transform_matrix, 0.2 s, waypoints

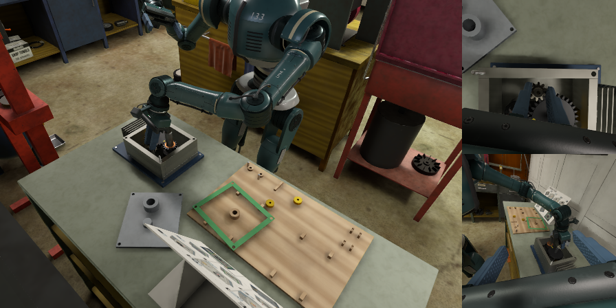R 307 -213 346, 26 93 -25, 90 -14 41, 110. L 547 24 100, 34 -2 -94, -4 -100 1, 24. Base. Camera 869 782 800, -49 -54 -69, -76 65 3
right matrix: -0.345 0.903 0.258 0.307 0.335 -0.138 0.932 -0.213 0.877 0.408 -0.255 0.346; gripper: 0.110
left matrix: 0.940 -0.036 0.340 0.547 -0.032 -0.999 -0.018 0.024 0.341 0.007 -0.940 0.100; gripper: 0.024
base: 0.000 0.000 0.000

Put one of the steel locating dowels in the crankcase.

left matrix: 0.893 -0.172 0.415 0.538 -0.144 -0.985 -0.099 0.036 0.426 0.028 -0.905 0.167; gripper: 0.021
